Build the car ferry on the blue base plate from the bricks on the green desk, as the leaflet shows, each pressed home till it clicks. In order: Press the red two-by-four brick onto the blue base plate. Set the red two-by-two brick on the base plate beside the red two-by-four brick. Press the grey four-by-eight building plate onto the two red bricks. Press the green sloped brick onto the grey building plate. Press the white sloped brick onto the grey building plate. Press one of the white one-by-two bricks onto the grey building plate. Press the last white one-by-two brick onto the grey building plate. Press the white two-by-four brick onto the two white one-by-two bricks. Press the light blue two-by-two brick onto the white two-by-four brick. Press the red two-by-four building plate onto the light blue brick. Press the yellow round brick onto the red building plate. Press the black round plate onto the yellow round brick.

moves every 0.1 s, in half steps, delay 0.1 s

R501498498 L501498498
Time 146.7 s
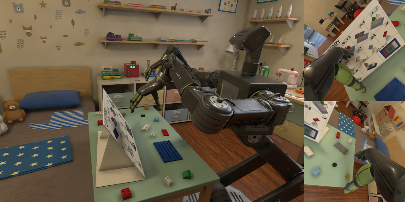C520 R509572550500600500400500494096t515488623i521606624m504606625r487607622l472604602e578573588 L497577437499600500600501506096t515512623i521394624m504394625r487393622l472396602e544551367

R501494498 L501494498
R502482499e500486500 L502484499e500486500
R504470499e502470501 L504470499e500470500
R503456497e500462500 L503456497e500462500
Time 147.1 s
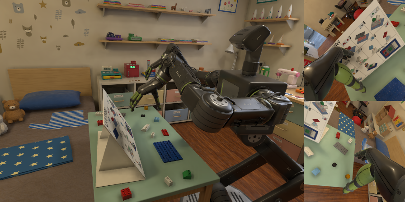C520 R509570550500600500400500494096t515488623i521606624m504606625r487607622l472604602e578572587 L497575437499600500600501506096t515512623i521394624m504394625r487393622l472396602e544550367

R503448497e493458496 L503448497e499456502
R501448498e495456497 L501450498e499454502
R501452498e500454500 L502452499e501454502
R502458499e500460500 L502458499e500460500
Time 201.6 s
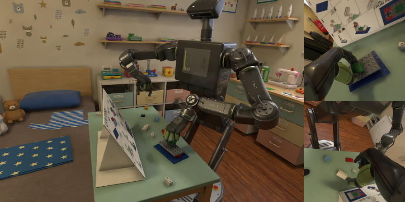C520 R491585508500600500597500474035t515513625i515581626m506544575r490540566l479539560e462541584 L529623443499600500582501557026t515474624i523433625m507433625r490457556l478459551e609568408

hold
L500500500498500501500
L499502498
L501504496
L501506496
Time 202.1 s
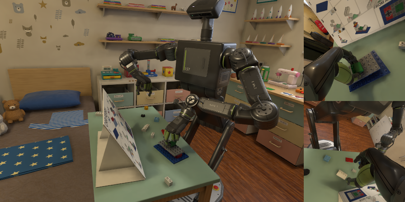C520 R491585508500600500597500474035t515513625i515581626m506544575r490540566l479539560e462541584 L529623442499600499582501557026t515474624i523433625m507433625r490457556l478459551e609569408

L503506495
L503506495
L501504498
hold
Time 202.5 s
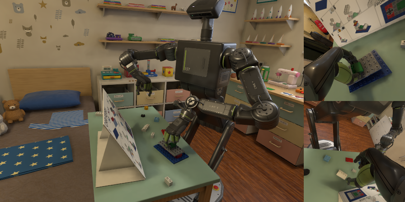C520 R491585508500600500597500474035t515513625i515581626m506544575r490540566l479539560e462541584 L529625441499600499582501557026t515474624i523434625m507434625r490457556l478459551e610569408

hold
Lt503477493i499511497m499512495
L502502501t501492498i500504499m499504498
Lt500501500i500499500m500499500
Lt500503500i500497500m500497500
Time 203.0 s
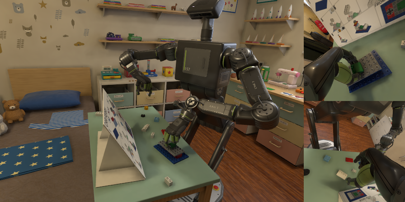C520 R491585508500600500597500474035t515513625i515581626m506544575r490540566l479539560e462541584 L529625441499600499582501557027t515475624i524434625m507433625r490457556l478459551e610569408

Lt500504500i500494500m501495500
Lt500506500i500491500m500492500r500502503l500501502
L502502501i500491500m500492500r500501503l501502505
Lt500503500i500492500m499494500r500502506l500501504
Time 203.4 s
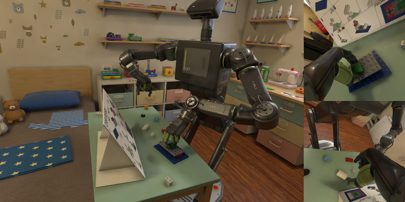C520 R491585508500600500597500474035t515513625i515581626m506544575r490540566l479539560e462541584 L529625441499600499582501557036t515480624i523429625m507428625r490457557l478459552e610569408

L502500499t500499500i500496500r500501504
L502490499i500502500l500500502e494490494
L502476499501500498500r500500502
L501464502m500501500r500500502
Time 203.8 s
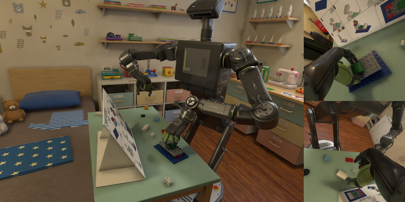C520 R491585508500600500597500474035t515513625i515581626m506544575r490540566l479539560e462541584 L529624441499600499582501557044t515481624i523423625m506423625r490459562l478460556e610568408

L498462499i500501500m500503500r500500502l500500502
L483476486r500500502
L470494476l501500501
L474502483r500501501l501500501
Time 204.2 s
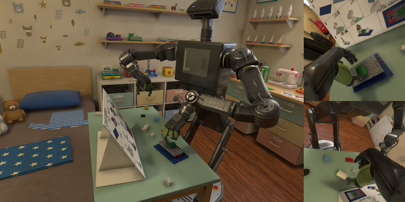C520 R491585508500600500597500474035t515513625i515581626m506544575r490540566l479539560e462541584 L527618440500600500582500557041t515481624i523425625m506425625r490459565l478460559e608565406

L489504493
L500508500l500501501
L502516501
L502516501
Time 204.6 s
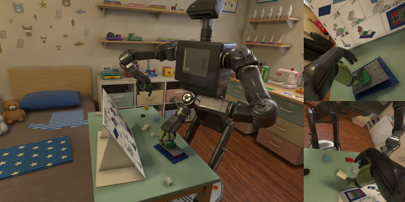C520 R491585508500600500597500474035t515513625i515581626m506544575r490540566l479539560e462541584 L523620438500600500582500557040t515481624i523425625m506425625r490460566l479461560e606566406

L502514501
L504518499
L504522499
L506520498t501501501
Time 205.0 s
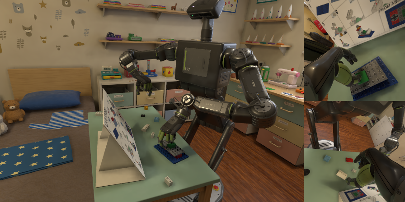C520 R491585508500600500597500474035t515513625i515581626m506544575r490540566l479539560e462541584 L523621438500600500582500557039t514480624i523425625m506426625r490460566l478461560e606566407

L508518498
L508510498t502501501
L506502498t502502501
L506490498e501492496
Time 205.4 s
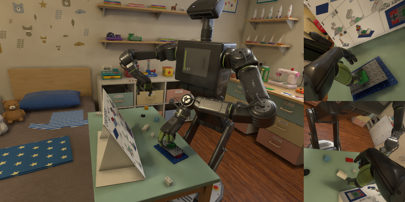C520 R491585508500600500597500474035t515513625i515581626m506544575r490540566l479539560e462542584 L523621438501600500582499557039t515479624i523425625m506426625r490460566l478461560e606566407

L506480500t501503501
L509474503
L517478509t499500500
L531484512
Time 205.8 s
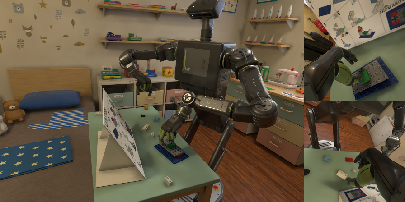C520 R491585508500600500597500474035t515513625i515581626m506544575r490540566l479539560e462541584 L524618438500600500582500557042t516482625i523425625m506426625r490460566l478461560e606565406

L540490513t499499499
L528496510
hold
hold
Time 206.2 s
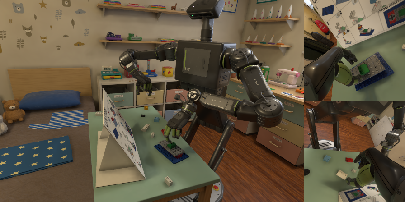C520 R491585508500600500597500474035t515513625i515581626m506544575r490540566l479539560e462541584 L530616440500600500582500557041t515481624i523425625m506426625r490460566l478461560e610564406

L500498500
hold
hold
L502484501
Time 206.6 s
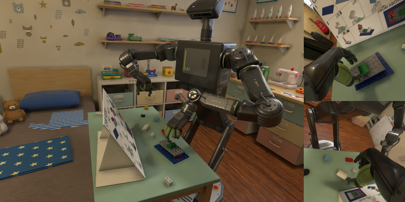C520 R491585508500600500597500474035t515513625i515581626m506544575r490540566l479539560e462541584 L530616440500600500582500557041t515481624i523425625m506426625r490460566l478461560e610564406

L499468504501504502500t500507500i500494500m500493500
L486462521501524502500t500519500i500482500m500481500e486476488
L473466542500548500500t500518500i500482500m500482500
L464476555500562500500
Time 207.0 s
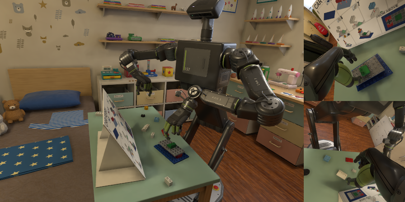C520 R491585508500600500597500474035t515513625i515581626m506544575r490540566l479539560e462542584 L528610444499600500589501546066t515493624i524413625m506412625r490460566l478461560e607560403

L461488558502566499500
L459498557502568499500
L459504557500570500500
L458510555501568502500e446476500
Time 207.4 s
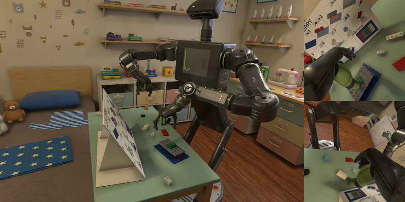C520 R491585508500600500597500474035t515513625i515581626m506544575r490540566l479539560e462542584 L520608454500600500600500504079t515500624i524406625m506406625r490460566l478461560e601557403

L458516555502568501500
L459524552502568501500
L461528552502568501500
L463528551502570501500
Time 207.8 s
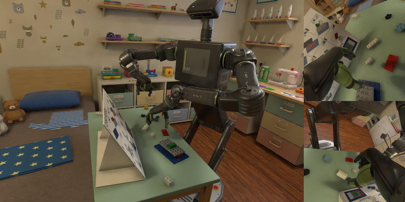C520 R491585508500600500597500474035t515513625i515581626m506544575r490540566l479539560e462541584 L510613468500600500586500449080t515501624i523406625m506406625r490460566l478461560e583551405

L463526551500570500500
L467522550500568500500
L474516552501568502500
L478508553502570501500
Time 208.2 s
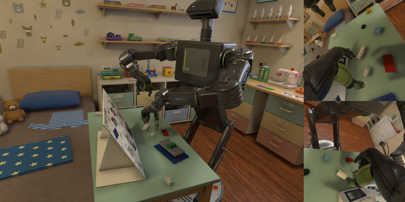C520 R491585508500600500597500474035t515513625i515581626m506544575r490540566l479539560e462541584 L503618477501600499554499416080t515501624i523406625m506406625r490460566l478461560e570550411

L483500553502570501500
L485496553501568502500
L487498554501568502500
L490506549500564500500e444526584
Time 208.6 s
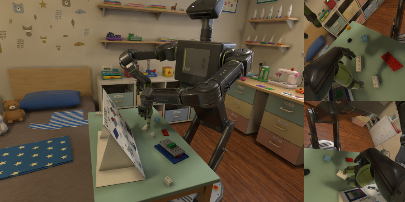C520 R491585508500600500597500474035t515513625i515581626m506544575r490540566l479539560e462541584 L498619490500600500499500400080t515501624i523406625m506406625r490460566l478461560e553556428

L494514542500552500500e459530577
Re498494501 L499510523500530500500e477518549
L502502506501510502500
L503500497501502502500
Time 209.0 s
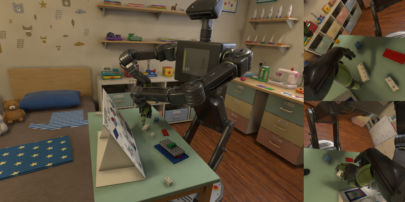C520 R491585508500600500597500474035t515513625i515581626m506544575r490540566l479539560e462541584 L496621497501600500468500405080t515501624i523406625m506406625r490460566l478461560e548560438

hold
hold
L498520501498498501500
L497542497
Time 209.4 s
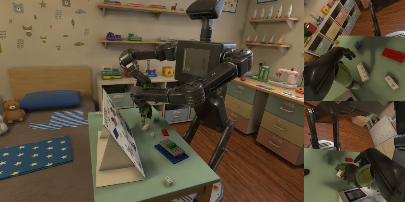C520 R491585508500600500597500474035t515513625i515581626m506544575r490540566l479539560e462541584 L496622497500600500467500405080t515501624i523406625m506406625r490460566l478461560e548560438

L499546498500498500500
L502538499t500497500i500502500m500501500
L504526499t500498500m500502500
L504518499
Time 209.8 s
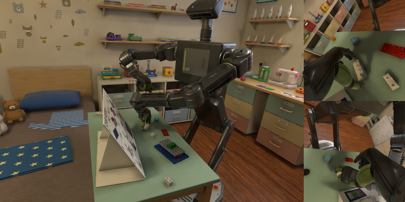C520 R491585508500600500597500474035t515513625i515581626m506544575r490540566l479539560e462541584 L495632497500600500469500405077t515499624i523407625m506406625r490460566l478461560e549565443

L502508499
hold
hold
Lt500493500i500507500m500505500
hold
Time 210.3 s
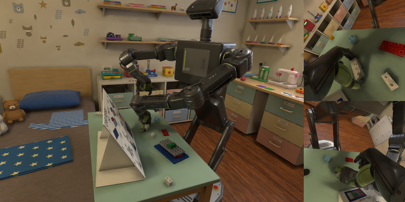C520 R491585508500600500597500474035t515513625i515581626m506544575r490540566l479539560e462541584 L495634497500600500469500405076t515499624i523408625m506408625r490460566l478461560e549565443

Lt500494500i500506500m500505500
Lt500495500i500506500m500505500
Lt500495500i500506500m500505500
Lt500500501i500501500m500505500
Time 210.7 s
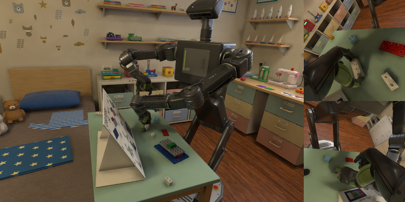C520 R491585508500600500597500474035t515513625i515581626m506544575r490540566l479539560e462541584 L495634497500600500469500405061t515492624i524416625m506415625r490460566l478461560e549565443

Lt501495500i500502500m500502500
Lt501481499i499508500m500506499r500499498l501499498
Lt502470495i499514499m500511498r500500497
Lt502468494i499516498m500514497r500500497l501500497
Lt502468494i499518498m500515497r500500497l501500497
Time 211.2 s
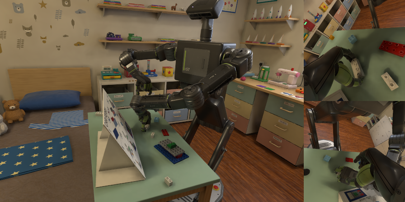C520 R491585508500600500597500474035t515513625i515581626m506544575r490540566l479539560e462541584 L495634497500600500469500405058t515489624i524417625m506416625r490460564l479460558e549565443

L502488501m500516497r500500497
L502472501r500500497l500500498
L502454499r500500497l500500498
L501446498
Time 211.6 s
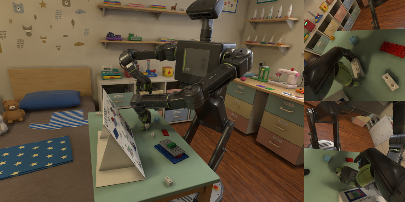C520 R491585508500600500597500474035t515513625i515581626m506544575r490540566l479539560e462541584 L495630497500600500469500405058t515490625i524417625m507417625r490460560l479460555e549563441

L502462499m499515497r500499498l500499498
L502484501
hold
Lr499499499l500499498
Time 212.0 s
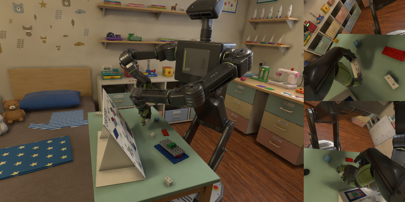C520 R491585508500600500597500474035t515513625i515581626m506544575r490540566l479539560e462541584 L495624497500600500469500405058t515490625i524417625m506417625r490459558l479460553e548562439

L505496494500502500500
L522486470500512500500
L540474440500524500500t503468494r500499499
L553472419500532500500
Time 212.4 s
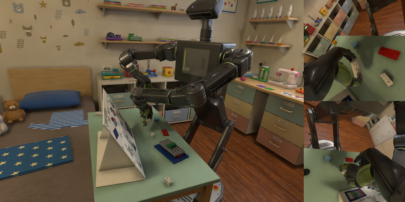C520 R491585508500600500597500474035t515513625i515581626m506544575r490540566l479539560e462541584 L498622492500600500463500407058t515490625i524417625m506417625r490459557l478459551e549561437

L558476409500538500500
L561476404500540500500e535474443
L562476402498540501500e536470445
L561484400498540501500e539476450
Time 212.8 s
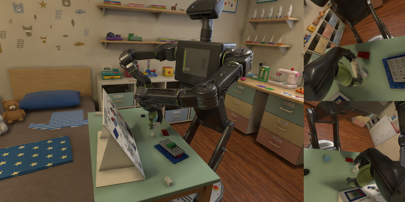C520 R491585508500600500597500474035t515513625i515581626m506544575r490540566l479539560e462541584 L510617473499600500439499421058t515490625i524417625m506417625r490458556l478459551e557557425

L558494403499538498500e538482459
L549510420499532498500e531490472
L538524438498524499500
L521530466498514499500
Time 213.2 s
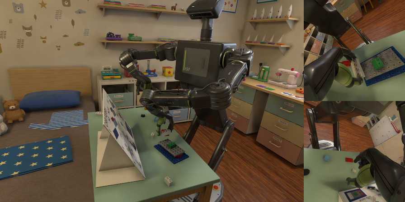C520 R491585508500600500597500474035t515513625i515581626m506544575r490540566l479539560e462540584 L521617454499600499421498439058t515490625i524417625m506417625r490458556l478459551e566553415

L509528489
L502514499500500500500
L502504499
hold
